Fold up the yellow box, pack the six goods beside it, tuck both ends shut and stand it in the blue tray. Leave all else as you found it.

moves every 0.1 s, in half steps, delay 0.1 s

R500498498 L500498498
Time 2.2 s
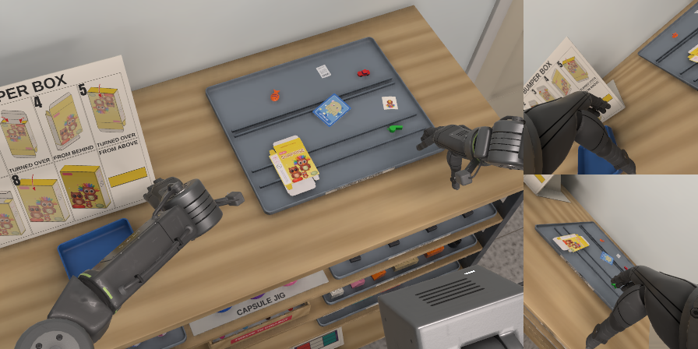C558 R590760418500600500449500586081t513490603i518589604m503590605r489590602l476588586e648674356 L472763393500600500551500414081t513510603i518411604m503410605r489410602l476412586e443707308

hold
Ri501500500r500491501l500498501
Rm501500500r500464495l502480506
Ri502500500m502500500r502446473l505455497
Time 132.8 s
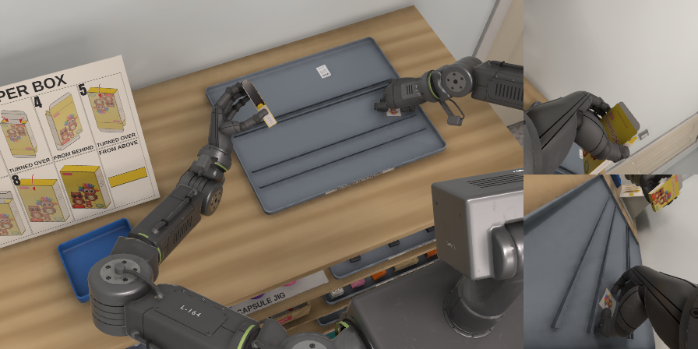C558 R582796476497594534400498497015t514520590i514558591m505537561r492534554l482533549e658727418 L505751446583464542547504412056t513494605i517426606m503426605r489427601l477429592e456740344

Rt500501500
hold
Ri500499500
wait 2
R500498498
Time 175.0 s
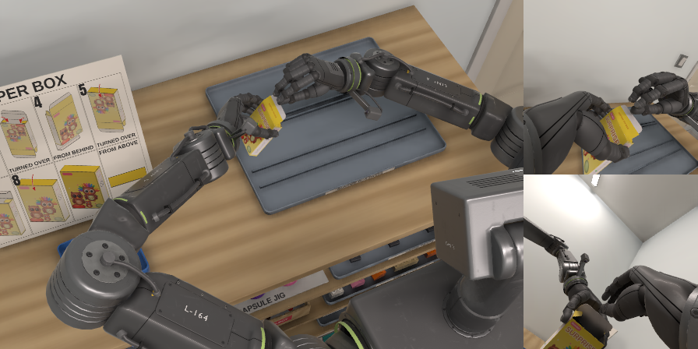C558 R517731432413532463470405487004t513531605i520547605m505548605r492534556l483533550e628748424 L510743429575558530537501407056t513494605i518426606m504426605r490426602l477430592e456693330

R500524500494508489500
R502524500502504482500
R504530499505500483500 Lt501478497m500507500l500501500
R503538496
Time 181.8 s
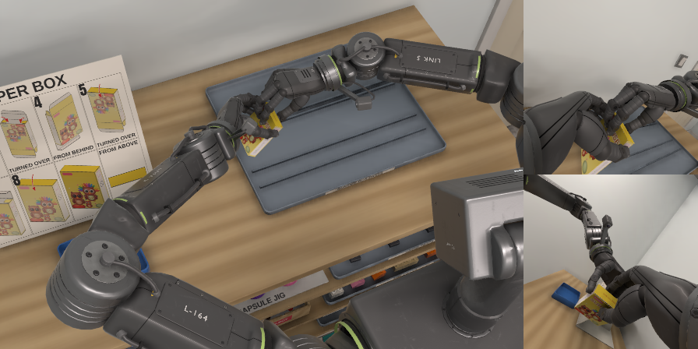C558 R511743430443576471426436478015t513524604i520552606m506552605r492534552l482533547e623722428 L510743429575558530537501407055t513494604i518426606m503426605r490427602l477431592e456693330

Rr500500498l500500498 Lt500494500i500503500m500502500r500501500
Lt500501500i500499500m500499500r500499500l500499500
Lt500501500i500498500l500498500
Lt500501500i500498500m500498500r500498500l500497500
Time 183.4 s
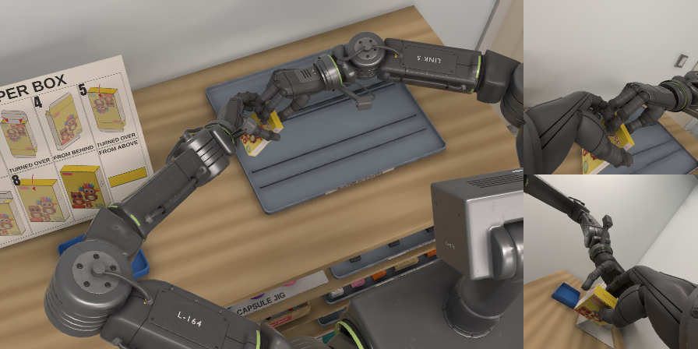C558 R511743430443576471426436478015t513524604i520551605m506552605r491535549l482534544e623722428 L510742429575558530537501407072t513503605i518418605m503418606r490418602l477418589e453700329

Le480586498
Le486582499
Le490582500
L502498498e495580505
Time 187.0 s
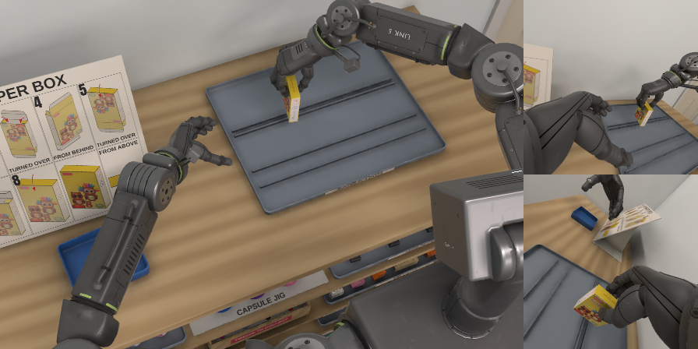C558 R524764464500600500401500485015t513524604i520551605m505552605r491535548l482534544e605709425 L489749420575558530537501407072t513503605i518418605m503418606r490418602l477418589e447736313

hold
B499502500
hold
B499502500
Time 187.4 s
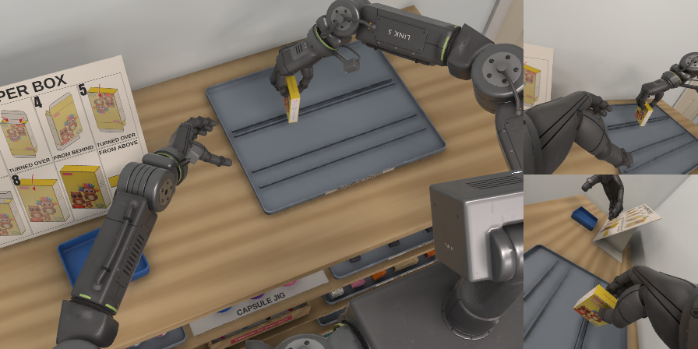C558 R524764463500600500401500485015t513524604i520551605m505552605r491535548l482534544e604709424 L489749420575558530537501407072t513503605i518418605m503418606r490418602l477418589e446736312

B498502500
B498503500
B498503500
B498503500
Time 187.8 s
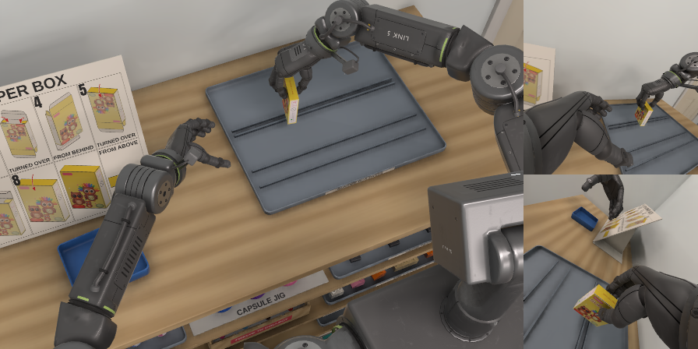C558 R523764463500600500401500485015t513524604i520551605m505552605r491535548l482534544e604709423 L488749419575558530537501407072t513503605i518418605m503418606r490418602l477418589e446736311

B497503500
B497503500
B498503500
B498504500
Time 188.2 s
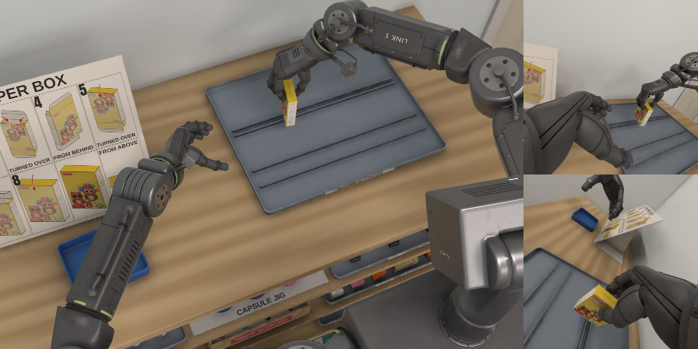C558 R522764461500600500401500485015t513524604i520551605m505552605r491535548l482534544e603709422 L487749417575558530537501407072t513503605i518418605m503418606r490418602l477418589e445736310

B497504500
B497504500
B497504500
B497505500
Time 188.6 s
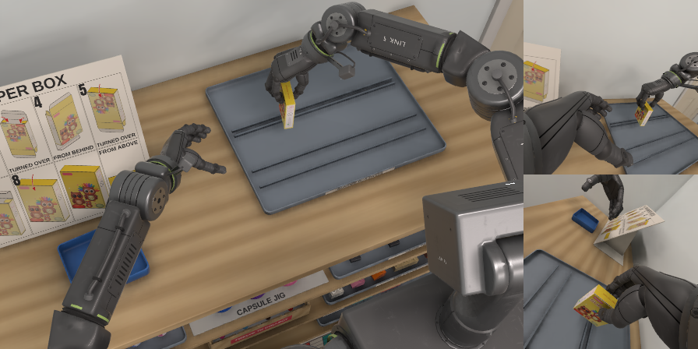C558 R521764459500600500401500485015t513524604i520551605m505552605r491535548l482534544e602709420 L486749416576558530537501407072t513503605i518418605m503418606r490418602l477418589e444736308

B496505500
B496504500
B497504500
B497505500
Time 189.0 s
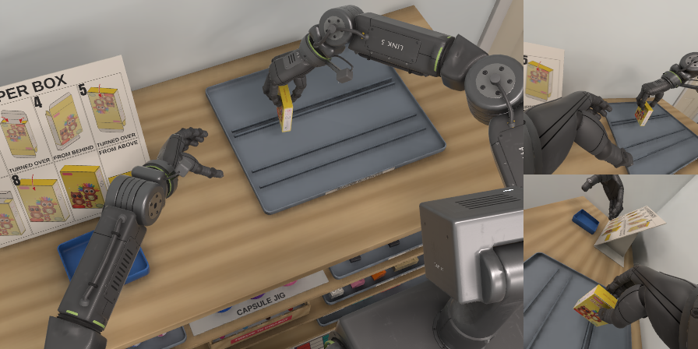C558 R520764457500600500401500485015t513524604i520551605m505552605r491535548l482534544e601709418 L485749414576558530537501407072t513503605i518418605m503418606r490418602l477418589e443736306

B497505500
B496505500
B496504500
B496504500
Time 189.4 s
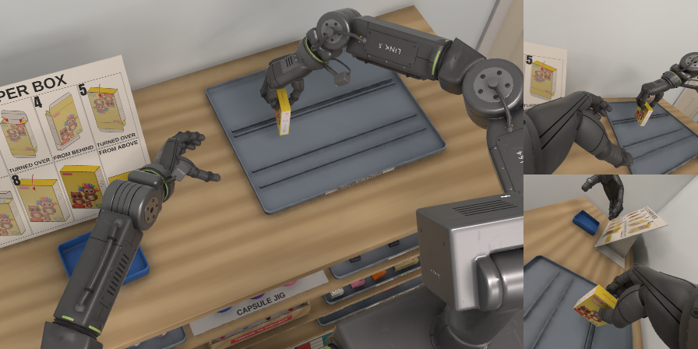C558 R519764455500600500401500485015t513524604i520551605m505552605r491535548l482534544e600709416 L484749412575558530537501407072t513503605i518418605m503418606r490418602l477418589e442736304

B497504500
B497505500
B497505500
B497504500
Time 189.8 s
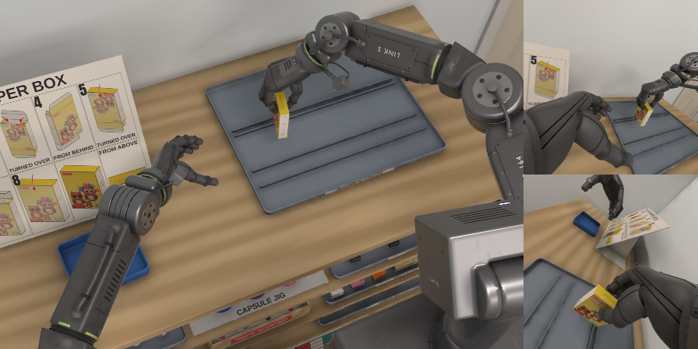C558 R518764453500600500401500485015t513524604i520551605m505552605r491535548l482534544e599709414 L483749410575558530537501407072t513503605i518418605m503418606r490418602l477418589e441736302

Rt501507499m501498499 B497504500
B497503501
B498503500
B498503500
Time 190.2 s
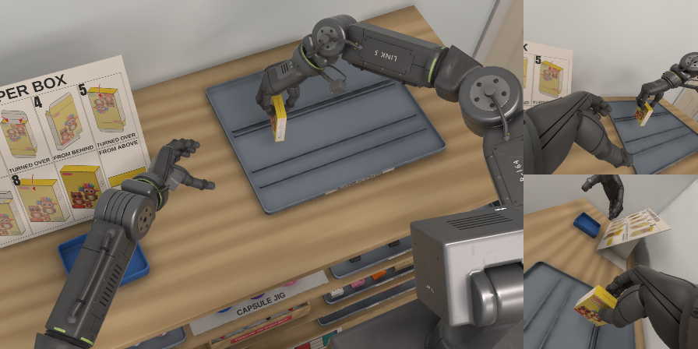C558 R517764451500600500401500485015t513524604i520551605m506552605r491535548l482534544e597709412 L482749408575558530537501407072t513503605i518418605m503418606r490418602l477418589e440736300

B498504500
B497503500
B498503500
B498502500
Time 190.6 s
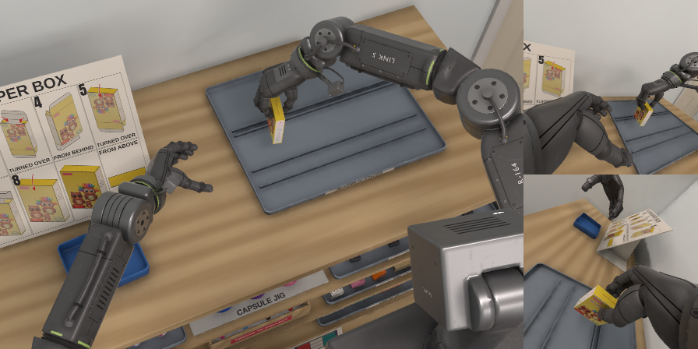C558 R516764450500600500401500485015t513524605i520551605m506552605r491535548l482534544e597709411 L481749406575558530537501407072t513503605i518418605m503418606r490418602l477418589e439736299

B499502500
B499502500
B499502500
hold
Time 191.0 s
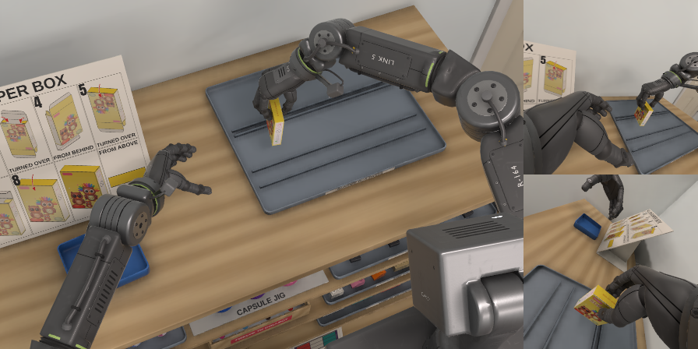C558 R515764449500600500401500485015t513524605i520551605m506552605r491535548l482534544e596709410 L480749406575558530537501407072t513503605i518418605m503418606r490418602l477418589e438736298

hold
B499501500
hold
B498503500
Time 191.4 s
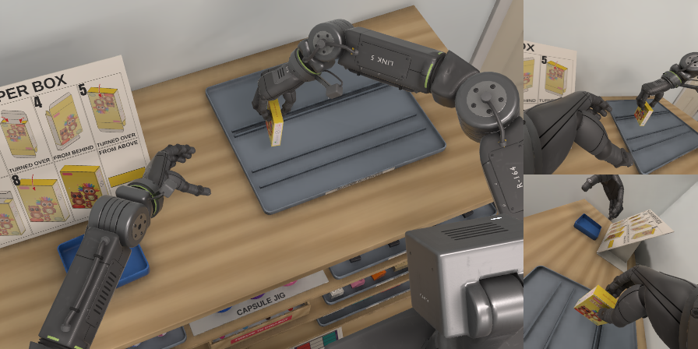C558 R515764449500600500401500485015t513524605i520551605m506552605r491535548l482534544e596709410 L480749405575558530537501407072t513503605i518418605m503418606r490418602l477418589e438736297

B494507500
B492510500
B495507501
B498504508
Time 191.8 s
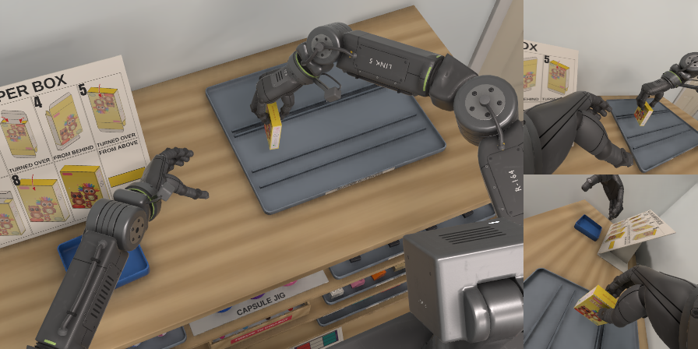C558 R514764445500600500401500485015t513524605i520551605m506552605r491535548l482534544e594708406 L479749402575558530537501407072t513503605i518418605m503418606r490418602l477418589e436736294

B499505521
B498509536
B497512549
Rt502508498 B495515561
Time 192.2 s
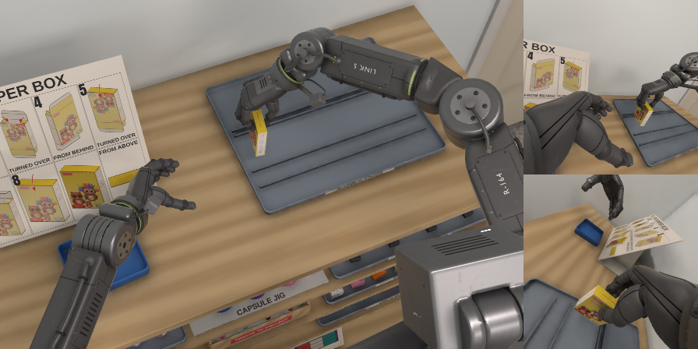C558 R504765442500600499402499480015t513524605i520551605m506552605r491535548l482534544e586709406 L472749396573559534542501409072t513503605i518418605m503418606r490418602l477418589e435736286

B494517570
B494519575
B494519576
B494518574
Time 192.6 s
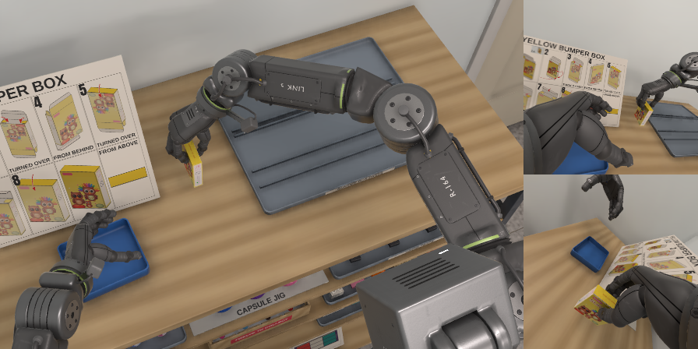C558 R472764421500600500408500461015t513524605i520551605m506552605r491535548l482534544e559709403 L448749370566558548558501419072t513503605i518418605m503418606r490418602l477418589e434736255

B494517569
B495515561
B496513550
B498509537
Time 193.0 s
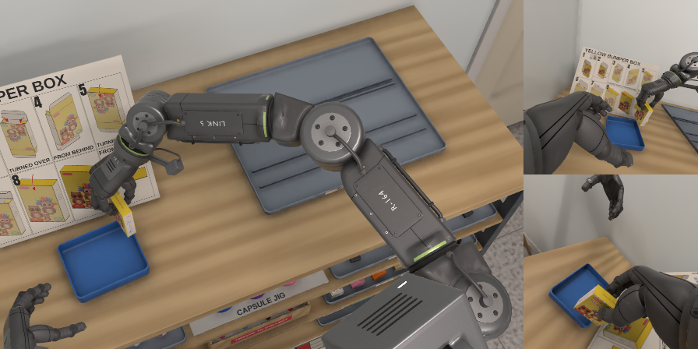C558 R443764394500600500417500444015t513524605i520551605m506552605r491535548l482534544e533709394 L430749339555558560573501432072t513503605i518418605m503418606r490418602l477418589e439736224

B499505522
hold
hold
hold
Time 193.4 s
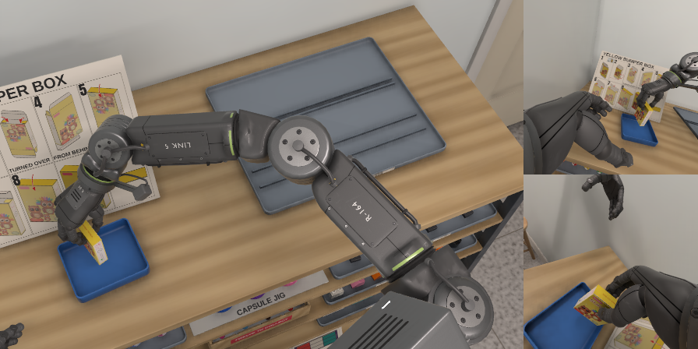C558 R434764383500600500422500438015t513524605i520551605m506552605r491535548l482534544e523709390 L425749328550558564578501438072t513503605i518418605m503418606r490418602l477418589e442736214

hold
hold
hold
hold
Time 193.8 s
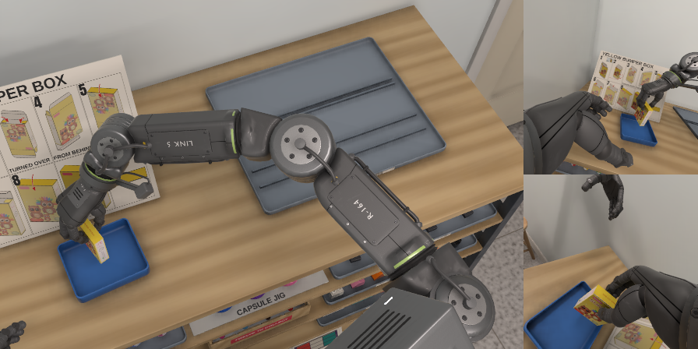C558 R434764383500600500422500438015t513524605i520551605m506552605r491535548l482534544e523709390 L426749328550558564578501438072t513503605i518418605m503418606r490418602l477418589e442736214

hold
R512530502500500498500
R518560504501500496500
R517576505
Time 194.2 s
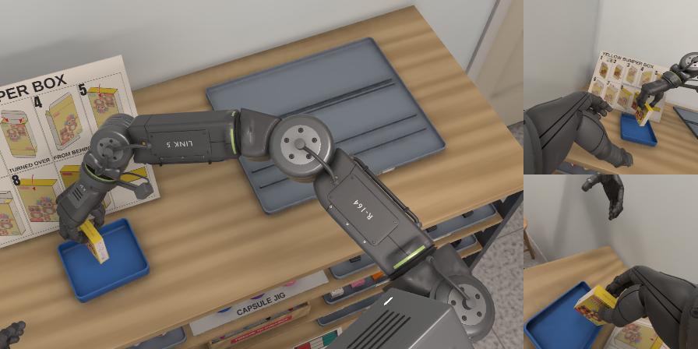C558 R434765383500600500422500438015t513524605i520551605m506552605r491535548l482534544e523709390 L425749328550558564578501438072t513503605i518418605m503418606r490418602l477418589e442736214

R509568504
R506548501
R504528499
hold
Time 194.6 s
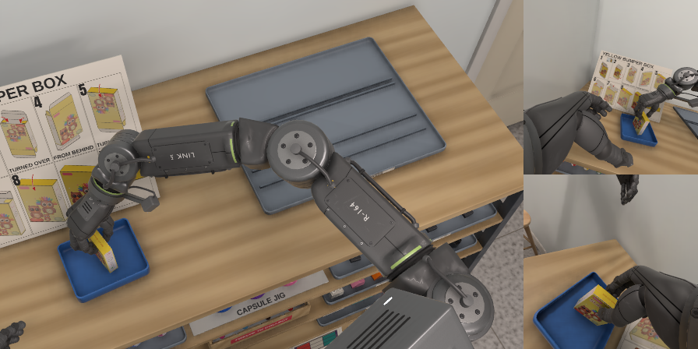C558 R436778384502600500422502438015t513524605i520551605m506552605r491535548l482534544e523715391 L425749328550558564578501438072t513503605i518418605m503418606r490418602l477418589e442736214

hold
R502502500
R502502500
hold
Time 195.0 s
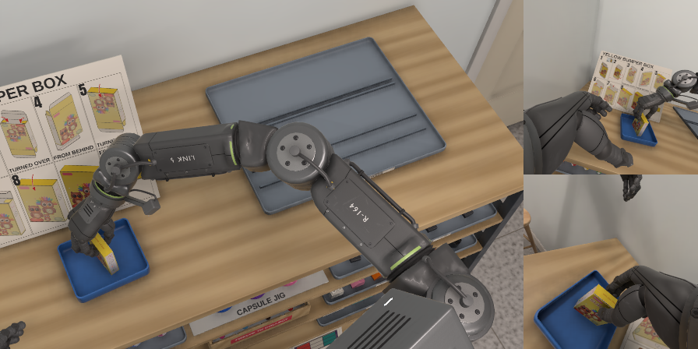C558 R436779384502600500422502438015t513524604i520551605m506552605r491535548l482534544e523716391 L426749328550558564578501438072t513503605i518418605m503418606r490418602l477418589e442736214

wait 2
Rt501504499i499497499m500499500
R504498501t500499500i500499500m500499500
Ri500501500m500501500
Rt500499500i500502500m500502500
Rt500498500i500503500m500503500
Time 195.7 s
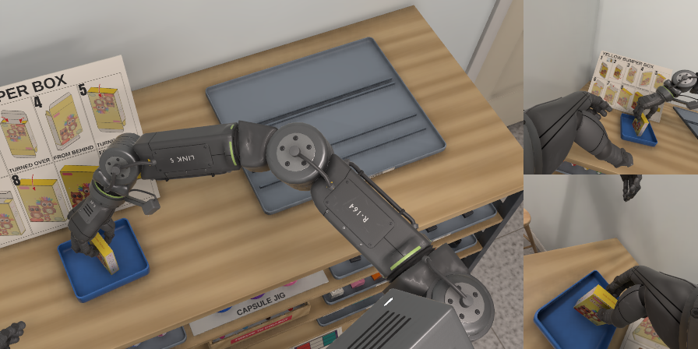C558 R436779384502600500422502438017t513522605i520551606m506552605r491535548l482534544e523716391 L425749328550558564578501438072t513503605i518418605m503418606r490418602l477418589e442736214

R502496498t500497500i500503500m500503500
R502478498t500492500i500510500m500509500r500499502l500499502
R502458498t500491500i500512500m500511500r500498503l500499503
R504444499t500494500r500499505
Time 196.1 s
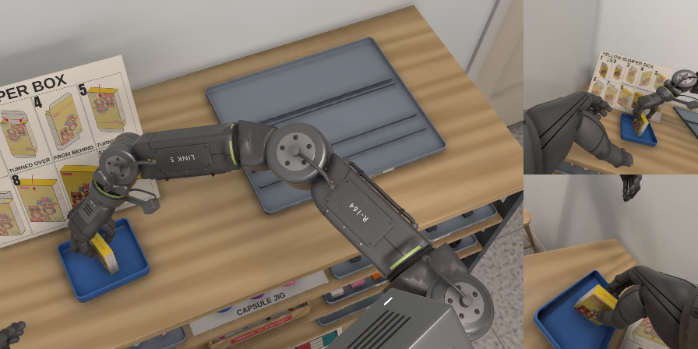C558 R436778384502600500422502438025t513519605i520556606m506557605r491535548l482534544e523715391 L425749328550558564578501438072t513503605i518418605m503418606r490418602l477418589e442736214

R509436496m499505500
R522420482r500499503l501500501
R535402468r500500502l501500501
R547388458r500500502l500500501
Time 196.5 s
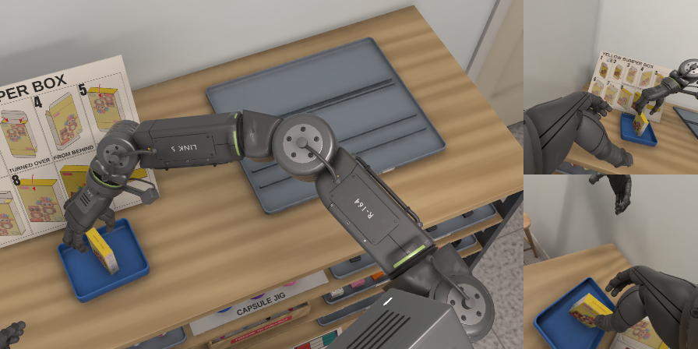C558 R437767383502600500422502438040t513513605i520566606m505566605r491534553l482533547e525709391 L425749328550558564578501438072t513503605i518418605m503418606r490418602l477418589e442736214

R552392455l500500501
R539422467l500500501
Rt499500500r500500501l500500501
R507488495l500500501
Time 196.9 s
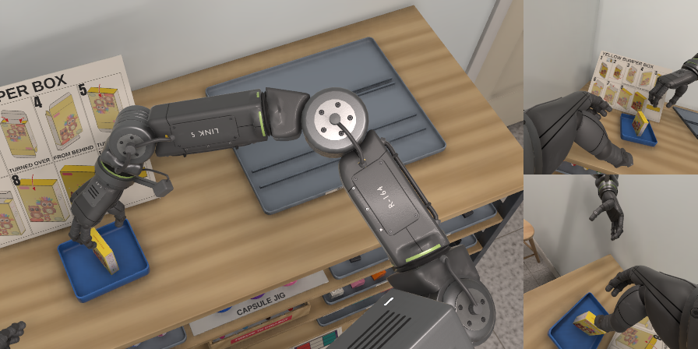C558 R444750377501600501422502438041t513513605i520566606m505566605r491534555l482533548e534696393 L426749328550558564578501438072t513503605i518418605m503418606r490418602l477418589e442736214

Rl501500501
hold
Rl501500501
Rl500500501
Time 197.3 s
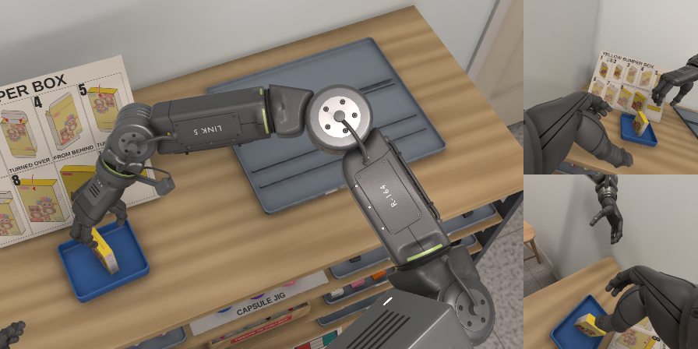C558 R445749376502600500422502438041t512513605i520566606m505566605r492534556l482533549e535695393 L425749328550558564578501438072t513503605i518418605m503418606r490418602l477418589e442736214

hold
hold
hold
hold
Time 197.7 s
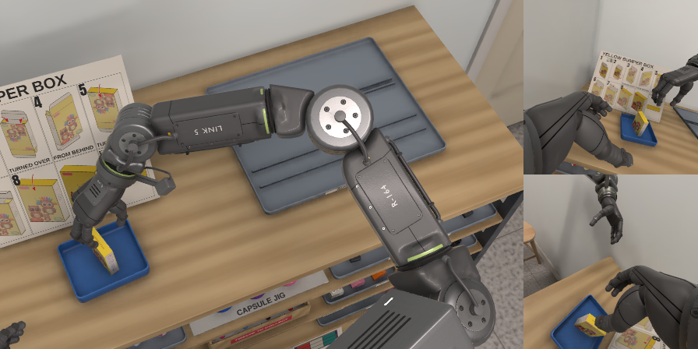C558 R445748376502600500422502438041t512513605i520566606m505566605r492534556l482533550e535695393 L425749328550558564578501438072t513503605i518418605m503418606r490418602l477418589e442736214

hold
hold
hold
hold
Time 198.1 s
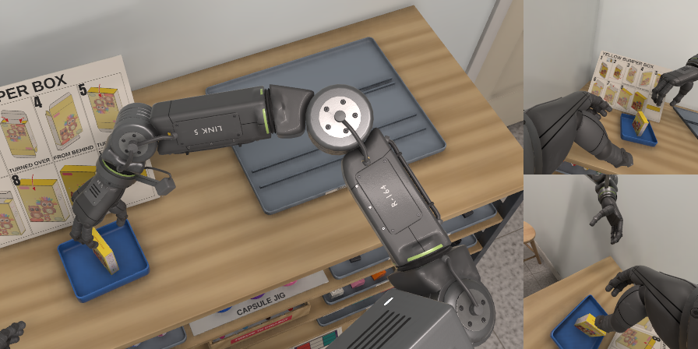C558 R445748376502600500422502438041t512513605i520566606m505566605r492534556l482533550e535695393 L425749328550558564578501438072t513503605i518418605m503418606r490418602l477418589e442736214

done
